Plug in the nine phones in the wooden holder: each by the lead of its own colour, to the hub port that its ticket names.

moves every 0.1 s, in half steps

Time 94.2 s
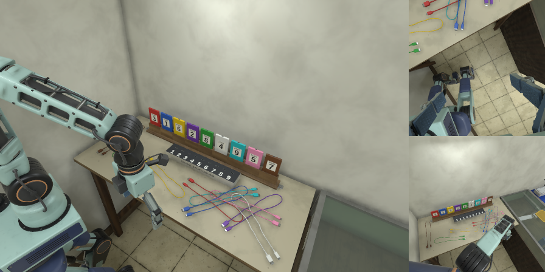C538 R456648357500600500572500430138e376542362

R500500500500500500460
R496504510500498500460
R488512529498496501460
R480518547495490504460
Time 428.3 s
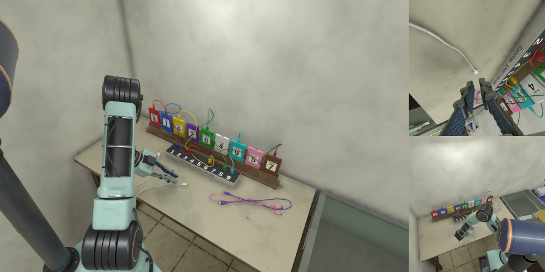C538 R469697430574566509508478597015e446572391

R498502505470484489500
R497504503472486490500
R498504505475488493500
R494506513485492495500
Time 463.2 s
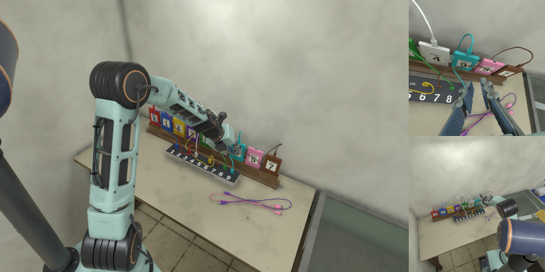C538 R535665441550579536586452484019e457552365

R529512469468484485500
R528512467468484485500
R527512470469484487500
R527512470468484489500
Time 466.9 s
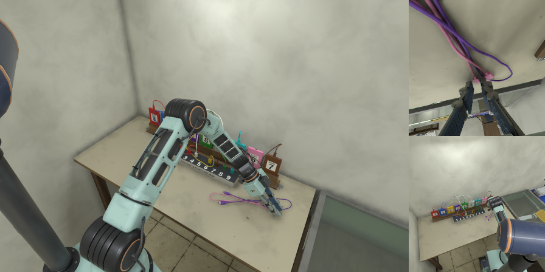C538 R578706400563571469545500589019e487588393

R502510499
hold
hold
R493496503500498504500
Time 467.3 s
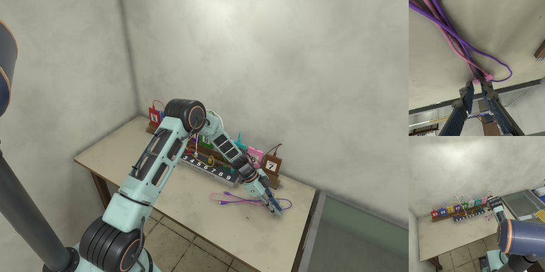C538 R578706400563571469545499589019e487588393

R489486504501498508500
R498482501504500511500
R510486494506500515500
R515502494505500513500
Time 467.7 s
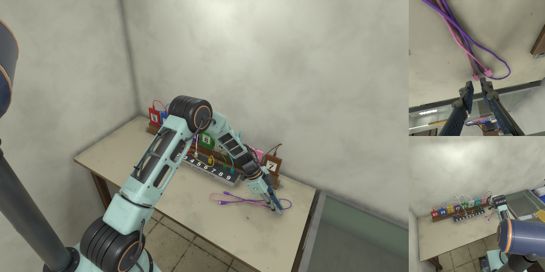C538 R578704399557577472544500590019e491583387

R513516495503500507500
R507520497
R504516499
hold
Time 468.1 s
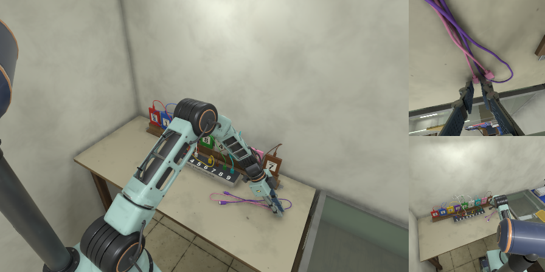C538 R580707399555579472544500590019e494585386

hold
R500504500501500502481
hold
hold
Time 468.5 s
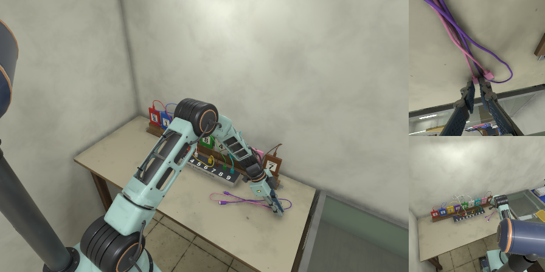C538 R580707399555579473544500590012e495585385

hold
hold
hold
hold
hold
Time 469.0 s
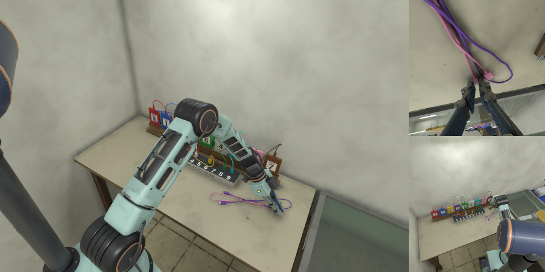C538 R580707399555579473544500590011e495585385

R494502491499500498500
R492500486
R491502484
R494504485
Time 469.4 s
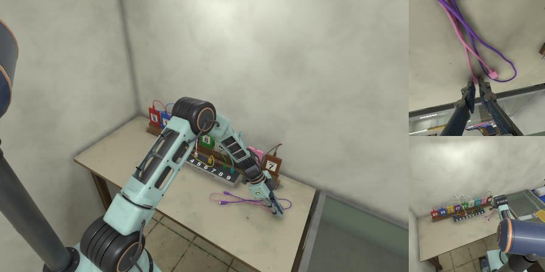C538 R579707397555579473544500590011e493584386

hold
R498504494
hold
hold
R499504498499500498511
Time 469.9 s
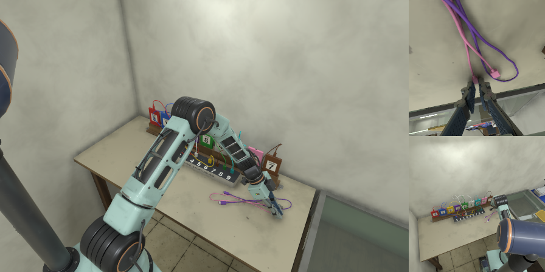C538 R578707396556579473544500590011e493583386

hold
hold
hold
hold
hold
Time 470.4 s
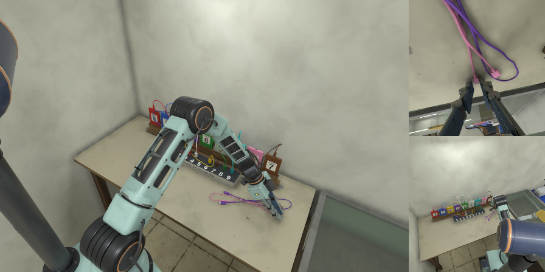C538 R578707396556578473544499590021e492583386

R498500501496506495494
R494498502494510491500
R493502505494510490497
R495504504494508490500
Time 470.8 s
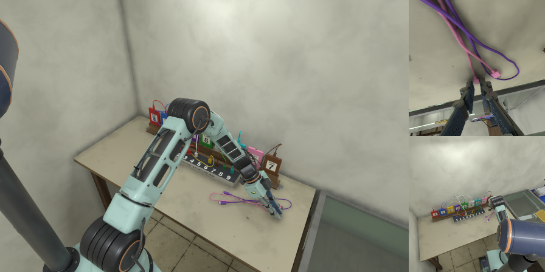C538 R577707396559573466549500587017e490586390

R497504503
hold
R498504501
hold
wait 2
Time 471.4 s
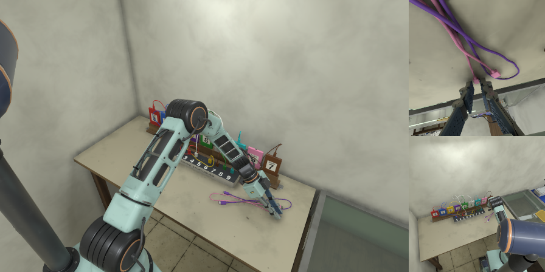C538 R577707396560572465550500586017e488588392

R498504501500500500491
R498504501500500500491
R499504503501500502484
hold
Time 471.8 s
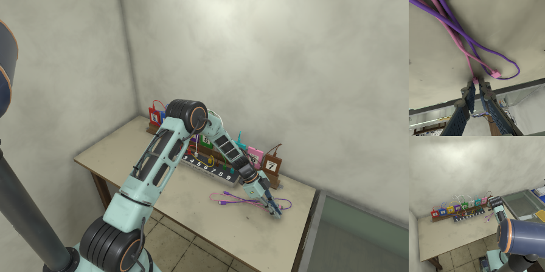C538 R577707396560572464551500586011e488588392

hold
hold
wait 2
R509486501
R520466501
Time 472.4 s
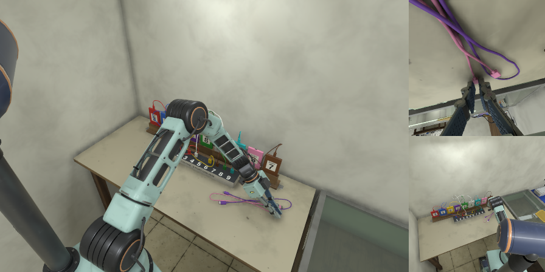C538 R577706397560572465550500586011e488588392

R531440496502502499500
R535424495504502499500
R536410492506502500500
R535402490508504499500
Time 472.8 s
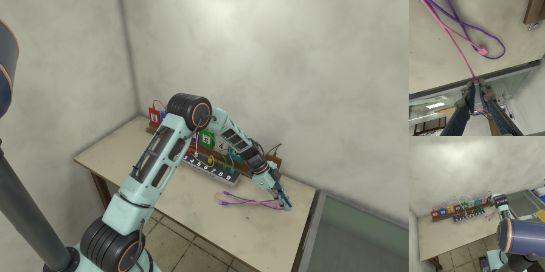C538 R585690396560573466552498586011e490579384

R530400490509504496500
R526400490509506496500
R523398487512506497500
R520398485514506497500
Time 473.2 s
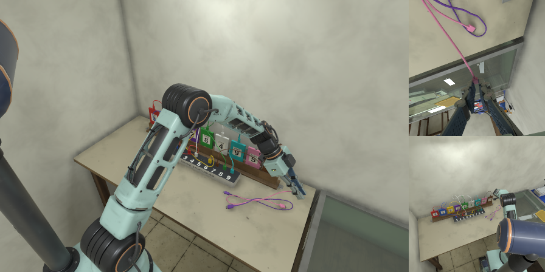C538 R590668394560574470555490583011e489567373

R516396485516504496500
R512396487517502495500
R509398484521500494500
R505396485523498493500
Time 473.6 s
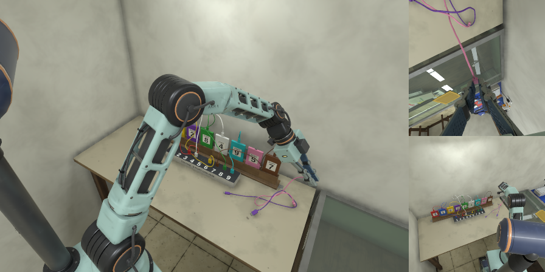C538 R593646391562576479555476580011e484556360

R498396486523498493500
R496398484524498495500
R490396487526498500500
R488398487525500503500
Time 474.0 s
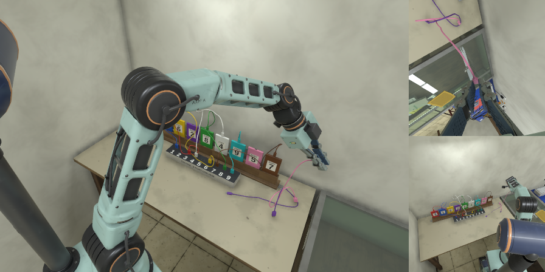C538 R592623387565576494553460575011e475548345

R485398489523502508500
R482398488522502511500
R480400489522504513500
R478400489522506513500
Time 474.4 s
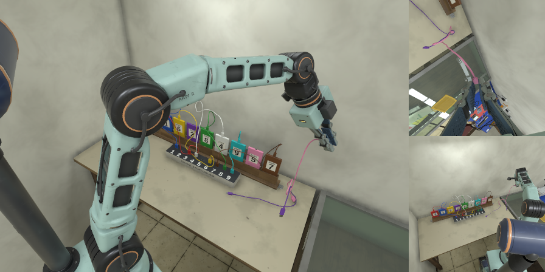C538 R589600385559580507558452566011e471545337

R477400492523508510500
R477400490523510508500
R478400487524512506500
R478402489526514500500
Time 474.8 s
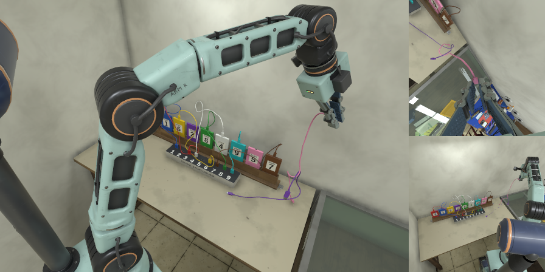C538 R584578383555582517566446552011e469544334

R474400489528516495500
R467400487529518491500
R458410482526518490500
R453420480525516492500
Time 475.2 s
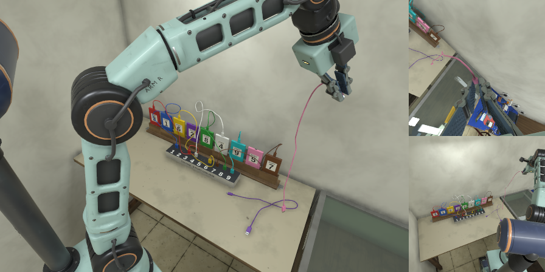C538 R577557380562574526568433531011e461542329

R456442481516514502500
R465462482506512515500
R476482488500508517500
R482492492499506513500
